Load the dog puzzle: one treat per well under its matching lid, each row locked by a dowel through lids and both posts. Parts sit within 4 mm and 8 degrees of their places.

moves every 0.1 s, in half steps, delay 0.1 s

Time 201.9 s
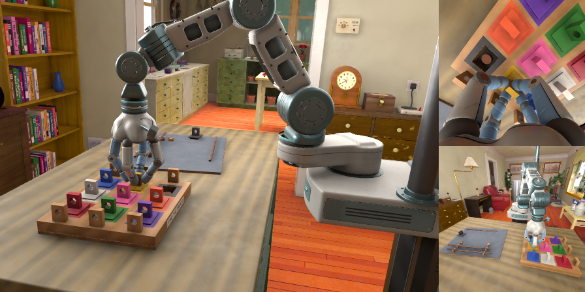C517 R452582457500600499401500517026t500477657i513500657m500523657r489500657e516483464

Rt500496500m500504500r482500499
Rt500501501i508500501m500499501r488500500
Ri503500500r496500500
R502496501r498500501
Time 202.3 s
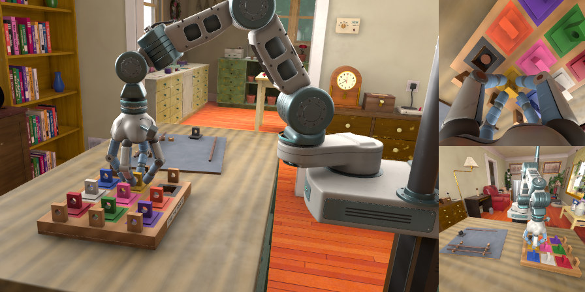C517 R452582457500600499401500517033t500474657i524500657m500526657r476500656e515483464

R502482501m500499500r499500502
R502466504t500496500i504500500m500503500r495500502
R503454518t500496500m500504500r496500501
R507452539r497500500
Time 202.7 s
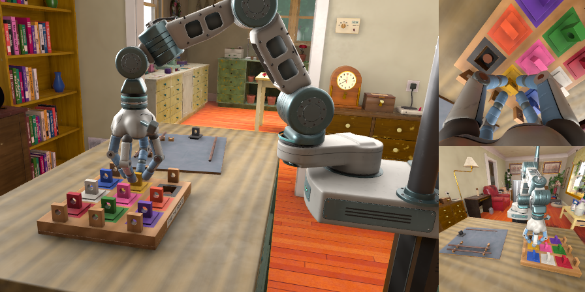C517 R453577457500600499401500517033t500473658i526500657m500526658r473500658e518481465

R513466571500502500500
R519484597
R522496611501502498500e518490541
R524500612
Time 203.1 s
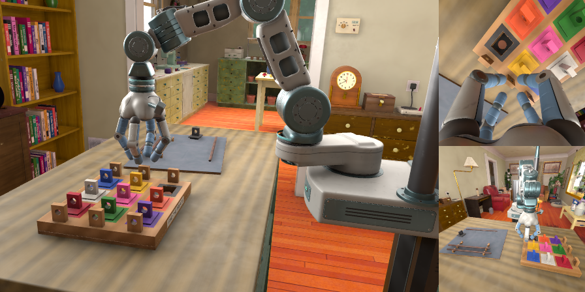C517 R455571471500600499402500518038t500471658i528500657m500529658r471500658e522478471

R523500609
R523500614500502500500
R523500614
R524500612
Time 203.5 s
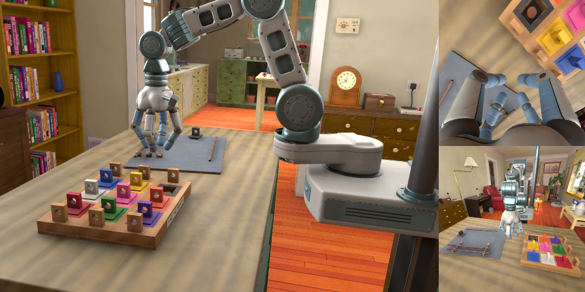C517 R461571498500600499402500519038t500471658i528500657m500529658r471500658e525477484

R522500611503502499500
R522500611
R522500611500502500500
R524500612500502500500
